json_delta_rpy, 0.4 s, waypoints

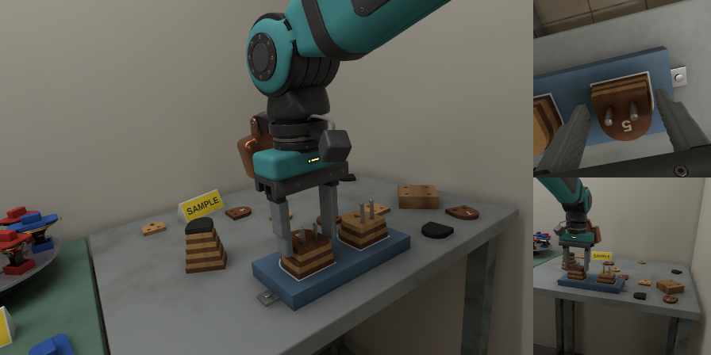R 470 257 67, 0 0 -100, -43 90 0, 62. Camera 93 328 263, 96 -7 -28, -10 -99 -11

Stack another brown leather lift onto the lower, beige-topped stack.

{"arm": {"position": {"x": 45.6, "y": 16.3, "z": 40.0}, "rotation": {"roll": 0.0, "pitch": 0.0, "yaw": -12.5}}}
